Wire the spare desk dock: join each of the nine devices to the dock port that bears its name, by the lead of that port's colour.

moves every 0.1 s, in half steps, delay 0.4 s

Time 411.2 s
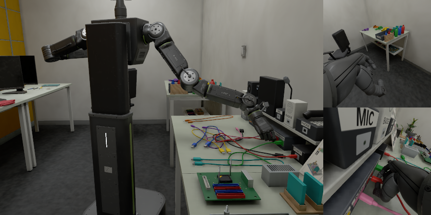C513 R621601498542591502504501400000t511532588i515549592m506538552r491536547l481535543e534537541 L405540702549586487476500403020t514483591i514438591m505464562r492466555l482467550e327504630

R518496505
R518494505
R519494507
R518494507
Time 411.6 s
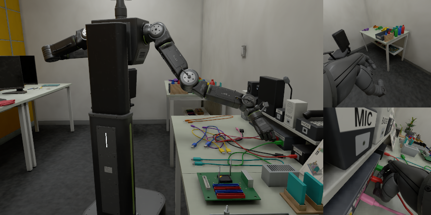C513 R622601498546589502501501400000t511532588i515549592m506538552r491536547l481535543e533538542 L405539702548587488476500403020t514483591i514438591m505464562r492466555l482467550e327504630

R518496505
R516496501
hold
hold
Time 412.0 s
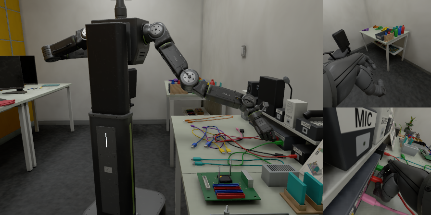C513 R622601498546589502501501400000t510532588i515550592m506538552r491536547l481535543e534538542 L405539702549587488476500403020t514483591i514438591m505464562r492466555l482467550e327504630

hold
R516496503498500498500
R516496503498500496500
R516496503500502496500
R516494505500502496500t508523484i507472477
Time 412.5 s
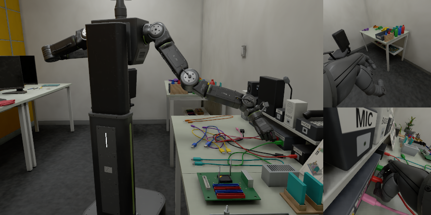C513 R622601498546589501501501400000t510532588i515549592m506538552r491536547l481535543e534538542 L405540702549587487476500403020t514483591i514438591m505464562r492466555l482467550e327504630

hold
R518494505
R516494507500500498500
hold
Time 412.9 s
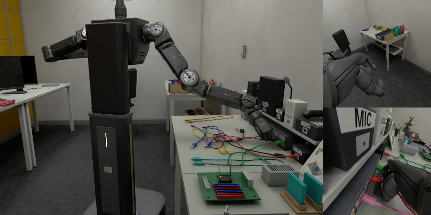C513 R622601498547588500499501400000t510532588i515550592m506538552r491536547l482535543e534538543 L405540702549587488476500403020t514483591i514438591m505464562r492466555l482467550e327504630

R516496505
R516498501
hold
hold
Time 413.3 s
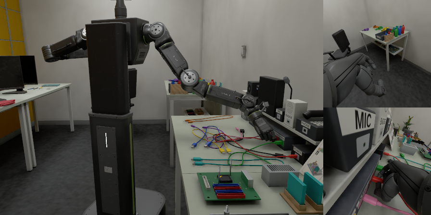C513 R623601498548588500498501400000t509533588i515550593m506538552r491536547l482535543e534538543 L405539702549587488476500403020t514483591i514438591m505464562r492466555l482467550e327504630

hold
hold
R508498501t509521486i507474478m500500501l500500501 L502502498500498500500t500498500i500502500
R502498500t507511494i504483489m500499504r500498502l500500502 L500504498t500490497i501509497m500500499r500500499l500500499
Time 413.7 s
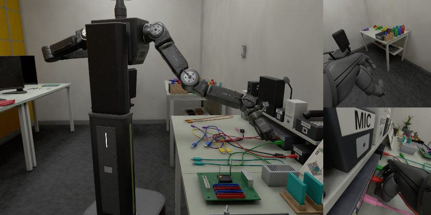C513 R623601498548588500497501400000t509533588i515550593m506538552r491536547l482535543e535538543 L405540702549586487476500403020t514483591i514438591m505464562r492466555l482467550e327504630

R502500500t506498501i501498497m500499507r500499504l501498505 L498506496500496500500t500497499i500502499m500500501r500501500l501500500
Rt505494502i500504499m500500507r500499505l501498506 L494506496500496502500t501490497i502509497m500500499r500500498l500500499
R504498500t505494502m500500505r500499504 L492508493500494500500t500503502i499497502m500500501r500500501l500500501
R502496500t503495502i499504500m499500505r500500502 L490510493500494500500
R492490499t502495502r500500502l500500501 L489512491500492500500i499495502r500500501
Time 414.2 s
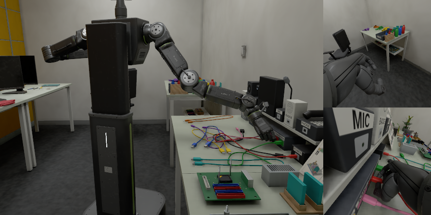C513 R622601498548588500498501400000t511531588i515549592m506537556r491534549l482534545e533539543 L405540702549586488477500403011t514477589i515444590m505464562r492466555l482467550e327505629

R478478498500498500500 L487514489500492502500
R454466499500494500500r500500502 L483514489500490500500t500501500
R434454503500488500500t499499500i500499500e400524464 L479516488500488500500
R422444526500476500500t499501499e379520461 L477520486500488500500
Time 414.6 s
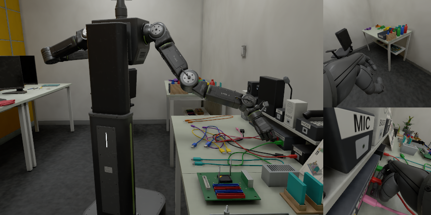C513 R622600498548588500499501400007t516526591i515554592m505536562r491534554l482533549e533539542 L403542700549587490482500402015t514480591i514441592m505464563r492466556l482467550e327507626

R422434554500462500500t498502499e371510460 L475522484500486500500
R436432583500450498500i500499500e382500465 L475522482500486500500
R450432605500444498500e402488467 L475524484500484500500
R463434618500440500500t500501500 L475524484500484502500
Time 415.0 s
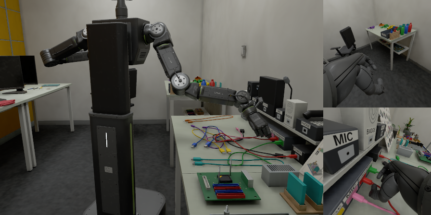C513 R613593499548588503505501400009t515524591i515554592m505536563r491534555l482533550e517543537 L400545699549587493488500401015t514480591i514441592m505464563r492466556l482467551e328511620

R467434622502440500500 L475526482500484502500
R467436622502438500500 L473526482500482502500
R467436622502438500500e461460457 L473526482500482500500
R467434622502438500500e475456454 L473526482500482500500
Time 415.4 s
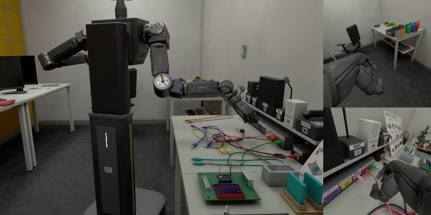C513 R602579519544587520541500409007t514526590i515554592m505536563r491534555l482533550e498542531 L394550695550587499498500400015t514480591i514441592m505464563r492466556l482467551e329516612

R467434622502438500500e489454453 L473526480500484500500
R469436622502438500500e501454454 L473526480500484502500
R469436624502438500500 L473526482500484502500
R469438624502438500500 L473526482500482502500
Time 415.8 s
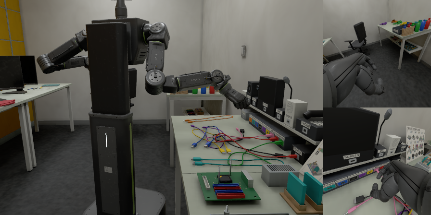C513 R596568539536587533568500426006t514526590i515554592m505536563r491534555l482533550e491536524 L390554693550587504508500400015t514480591i514441592m505464563r492466556l482467551e332519603

R464442626502436500500 L473526482500482500500
R460448627502436500500 L473526482500482500500
R454458629502434502500e547490493 L473526482500484500500
R448468630502434502500e540532525 L475526484500484502500
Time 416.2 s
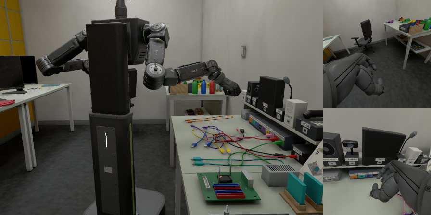C513 R590557561522587544590500456006t514526590i515554592m505536563r491534555l482533550e492529517 L385559689548587509518500402015t514480591i514441592m505464563r492466556l482467551e335522594

R444474630502432500500e541550543 L477526484500484502500
R442478630502432500500e554534534 L477524486500486502500
R442480630502432500500 L479522486500486500500
R440482630502432500500 L481520487500488500500
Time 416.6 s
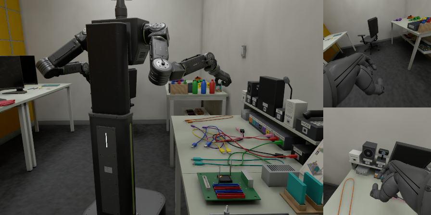C513 R581549583503587549600500494006t514526590i515554592m505536563r491534555l482533550e500527516 L380563686547587514529500404015t514480591i514441592m505464563r492466556l482467551e340524587

R440482632502432500500e610490524 L483518487500488500500
R440484632502434500500e626478532 L485516489500490500500
R440482632500434500500e635474548 L485514491500490500500
R440482632500434500500 L486512493500492500500
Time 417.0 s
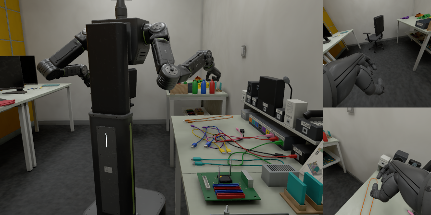C513 R570545607483587546594500535006t514526590i515554592m505536563r491534555l482533550e512531521 L376568683545587518537500407015t514480591i514441592m505464563r492466556l482467551e344526581

R440482628500434502500 L488510495500494500500
R447484616502442502500 L492508497500494502500
R454486599502450500500 L492506497
R469488572502464500500 L494506496500496500500
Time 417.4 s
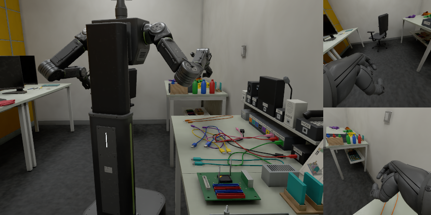C513 R558542630466587536572500569006t514526590i515554592m505536563r491534555l482533550e535527529 L373570681544587521543500410015t514480591i514441592m505464563r492466556l482467551e347527578

R478492549502476500500 L492506495
R488494525502488500500 L494504496500498500500
hold
R498498502500498500500
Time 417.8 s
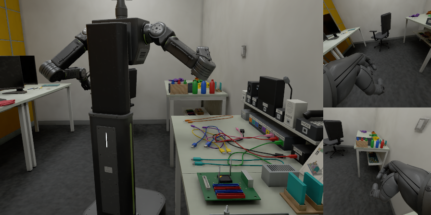C513 R549540648456587523546500589006t514526590i515554592m505536563r491534555l482533550e553521544 L372572681543587522545501411015t514480591i514441592m505464563r492466556l482467551e348528576

hold
hold
hold
B498499495
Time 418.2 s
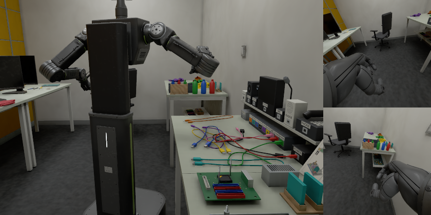C513 R548540651455587521541500591006t514526590i515554592m505536563r491534555l482533550e556520547 L371572680543587523546501411015t514480591i514441592m505464563r492466556l482467551e349528576

B494496486
B489494475
B485491466
B482489457
B478487448
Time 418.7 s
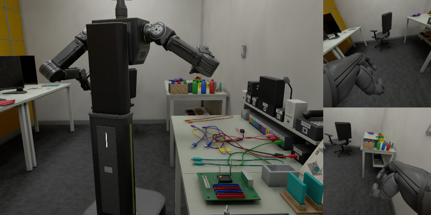C513 R548540649455587521542500591006t514526590i515554592m505536563r491534555l482533550e556520544 L372572681543588522545500411015t514480591i514441592m505464563r492466556l482467551e349528576

B474486440
B471485434
B469484429
B467483425
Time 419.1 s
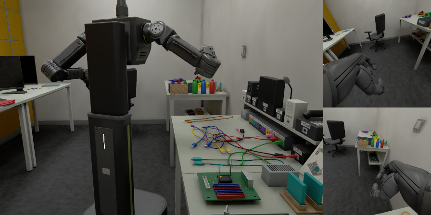C513 R557540629457587526552500585006t514526590i515554592m505536563r491534555l482533550e552520521 L386572680545587517535500406015t514480591i514441592m505464563r492466556l482467551e351528579

B466482421
B465481419
B465481419
B465481420
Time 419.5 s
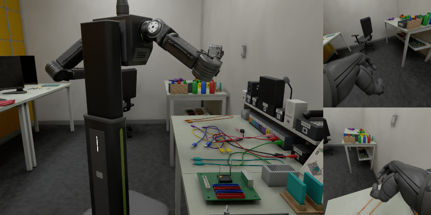C513 R568540585464587535570500571006t514526590i515554592m505536563r491534555l482533550e539520485 L412572674548588506512500401015t514480591i514441592m505464563r492466556l482467551e355528583

B466482422
B468483426
B470484430
B472485436
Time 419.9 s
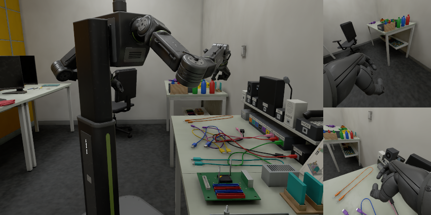C513 R568540543473587542584500555006t514526590i515554592m505536563r491534555l482533550e516520447 L436572663548588496491501400015t514480591i514441592m505464563r492466556l482467551e361528587

B475486443
B479488451
B483490459
B487493468
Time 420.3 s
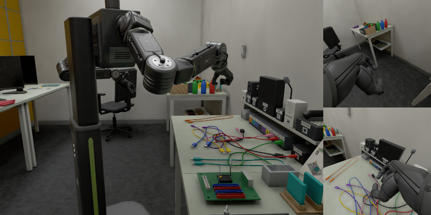C513 R559540500483587547594500535006t514526590i515554592m505536563r491534555l482533550e488520419 L456572646546588486470501405015t514480591i514441592m505464563r492466556l482467551e366528589

B491495478
B495497489
B499498495
B502496491
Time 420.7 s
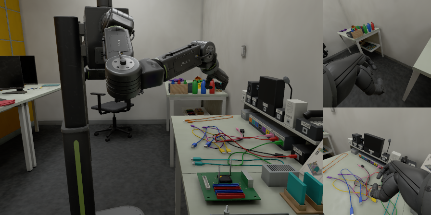C513 R548539475489587549598500522006t514526590i515554592m505536563r491534555l482533550e469520406 L467572634544588480457501410015t514480591i514441592m505464563r492466556l482467551e370528590

B504492481
B505487471
B507483461
B509479452
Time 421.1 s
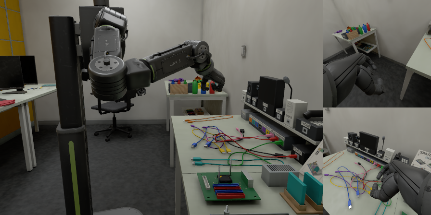C513 R546539468491587549598500518006t514526590i515554592m505536563r491534555l482533550e465520403 L470572631543587478453501412015t514480591i514441592m505464563r492466556l482467551e372528590

B510475444
B511472438
B511470432
B512468426
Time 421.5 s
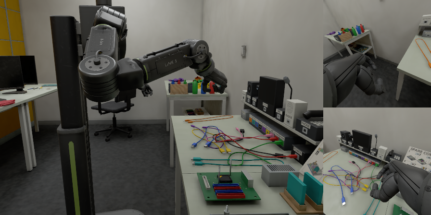C513 R545539453496587550600500509006t514526590i515554592m505536563r491534555l482533550e457520393 L484572621541587474445500416015t514480591i514441592m505464563r492466556l482467551e385528589

B513466422
B513465420
B513464420
B513465420
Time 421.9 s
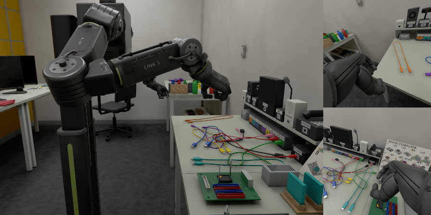C513 R539540420505587550599500489006t514526590i515554592m505536563r491534555l482533550e440520378 L512572597535588466430500429015t514480591i514441592m505464563r492466556l482467551e409528584

B513466421
B513467423
B512468428
B511470434
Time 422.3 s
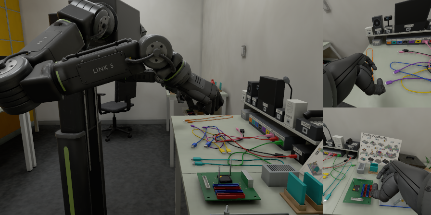C513 R522540382517587547594500466006t514526590i515554592m505536563r491534555l482533550e416520365 L538572560526588459415500447015t514480591i514441592m505464563r492466556l482467551e435528573

B511474440
B510477447
B508481455
B506485465
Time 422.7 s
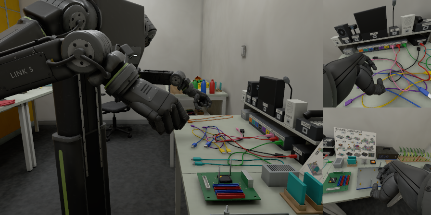C513 R498540351527587542584500446006t514526590i515554592m505536563r491534555l482533550e392520358 L554572521516588454405500468015t514480591i514441592m505464563r492466556l482467551e455528557

B504489475
B503493485
B501497494
hold
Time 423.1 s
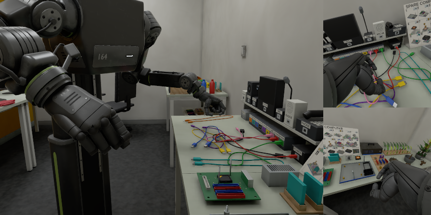C513 R478540334533587538575500434006t514526590i515554592m505536563r491534555l482533550e376520357 L559572493509588453402501482015t514480591i514441592m505464563r492466556l482467551e467528545

hold
hold
hold
hold
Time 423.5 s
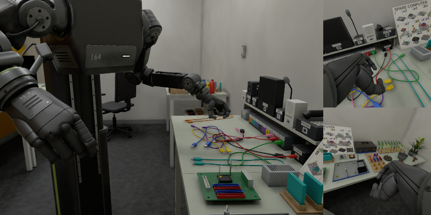C513 R473540330535587536572500431006t514526590i515554592m505536563r491534555l482533550e373520357 L560572486507588452401501486015t514480591i514441592m505464563r492466556l482467551e469528542

L500520498
L500542498
L502566498
L502580498
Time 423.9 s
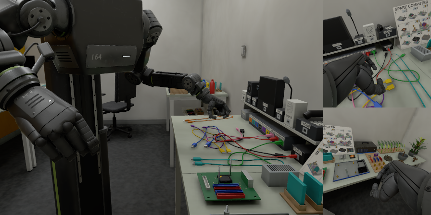C513 R473540330535587536572500431006t514526590i515554592m505536563r491534555l482533550e373520357 L560572487507588452401501486015t514480591i514441592m505464563r492466556l482467551e469528543

L502590496
L502590496
L502576496
L500558498
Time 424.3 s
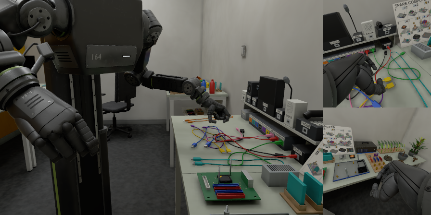C513 R473540330535587536572500431006t514526590i515554592m505536563r491534555l482533550e373520357 L560580486507587452401500486015t514480591i514441592m505464563r492466556l482467551e469531539

L500534500
hold
L500502502500500502500
hold
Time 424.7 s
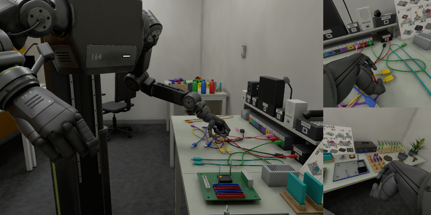C513 R473540330534587536572500431006t514526590i515554592m505536563r491534555l482533550e373520357 L560595485507587452401500486015t514480591i514441592m505464563r492466556l482467551e470536535

hold
L503484492500498500500
L505468480m500499500
L507466458500496500500
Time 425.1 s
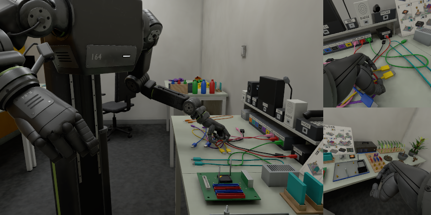C513 R473540330535587536572500431006t514526590i515554592m505536563r491534555l482533550e373520357 L560598485507587452401500486015t514480591i514441592m505464563r492466556l482467551e471536535

L508482442
L506512444
L505538462m500501500
L501546492
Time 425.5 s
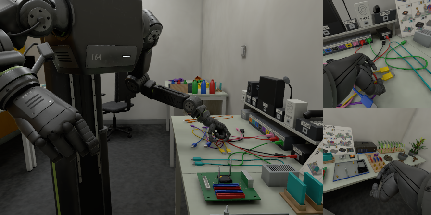C513 R473540330535587536572500431006t514526590i515554592m505536563r491534555l482533550e373520357 L561595483507588452401500485015t514480591i514441592m505463563r492466556l482467551e470538532

L499540518
L497524536
L497512538
L498504528
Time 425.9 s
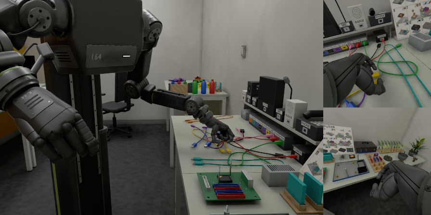C513 R473540330534587536572500431006t514526590i515554592m505536563r491534555l482533550e373520357 L562598474507588452401500484015t514480591i514441592m505463563r492466555l482467551e470544525

hold
hold
Lm500499500
hold
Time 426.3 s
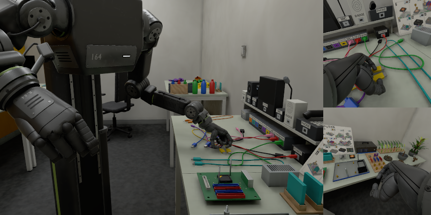C513 R473540330535587536572500431006t514526590i515554592m505536563r491534555l482533550e373520357 L562602480507587452401500484015t514480591i514441592m505464563r492466555l482467551e471541529

hold
hold
L500500502
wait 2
L496502500503504492500
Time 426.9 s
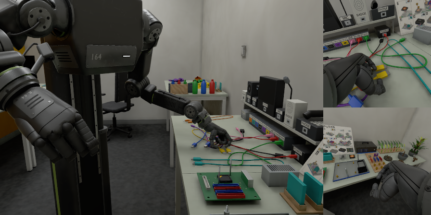C513 R473540330535587536572500431006t514526590i515554592m505536563r491534555l482533550e373520357 L561602481507588452401500484016t514480591i514441592m505463562r492466555l482467551e471541529

L494502498505506484500m500501500
L490504495508508477500
L488504493508510475500
L490508493505508480500
L494512498
L496510500500502496500
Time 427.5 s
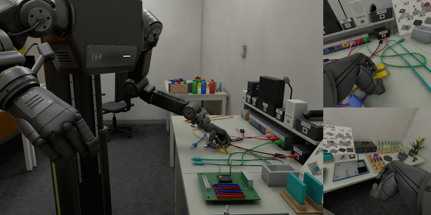C513 R473540330534587536572500431006t514526590i515554592m505536563r491534555l482533550e373520357 L561602480513588454401508487015t514480591i514441592m505464562r492466555l482467551e468541528

L494506502
L488502503502504502500
L480502502504508504500
L476500504504512506500
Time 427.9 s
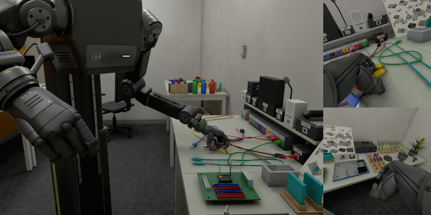C513 R473540330535587536572500431006t514526590i515554592m505536563r491534555l482533550e373520357 L560604479519588456402517491015t514480591i514441592m505464562r492466555l482467551e466542526

L478502504501514508500
L482504505499512514500
L490506503499512518500
L498506504500510520500
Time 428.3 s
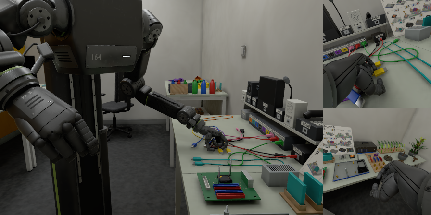C513 R473540330535587536572500431006t514526590i515554592m505536563r491534555l482533550e373520357 L557604480516589457401516496015t514480591i514441592m505464562r492466555l482467551e466540529

L502506502500508520500
L506504500501504514500m500499500
hold
hold
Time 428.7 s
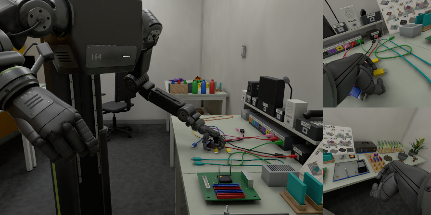C513 R473540330535587536572500431006t514526590i515554592m505536563r491534555l482533550e373520357 L554605480504590456400506503015t514480591i514440592m505464562r492466555l482467551e472535536

hold
L500500502
L500500502500502500500
L502502502498510500500
